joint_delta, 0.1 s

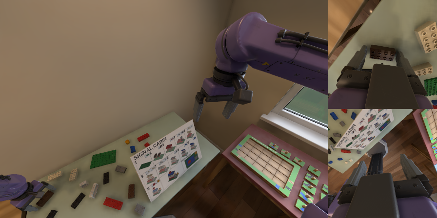R joints 152 50 66 110 -1 -127 101, 377 -195 519, 0 0 -100, 0 -100 0, 94. L joints 120 54 -20 81 -2 -30 25, 338 619 20, 1 0 -100, 91 -42 1, 81. Torso joints 825. Base. Camera 134 -9 769, 75 -8 -65, -11 -99 0

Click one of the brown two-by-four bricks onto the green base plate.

L499499500500501499502500 B500500500
